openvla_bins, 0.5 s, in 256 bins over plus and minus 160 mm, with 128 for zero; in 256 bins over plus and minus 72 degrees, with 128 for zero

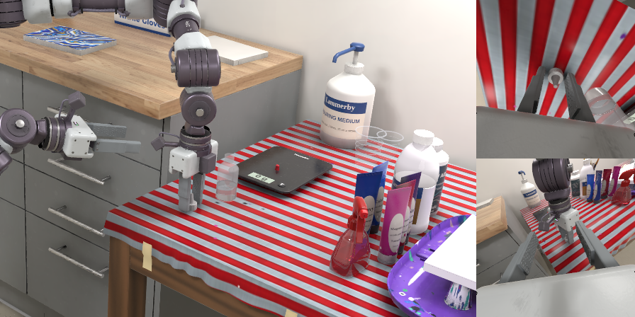R -213 -37 1534, 86 5 51, 45 40 -80, 70. L -101 100 1644, -9 91 40, 53 -29 79, 36. Camera 1507, 9 -91 -40

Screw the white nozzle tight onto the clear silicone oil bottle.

128 128 128 128 128 128 172 128 128 128 129 128 128 0
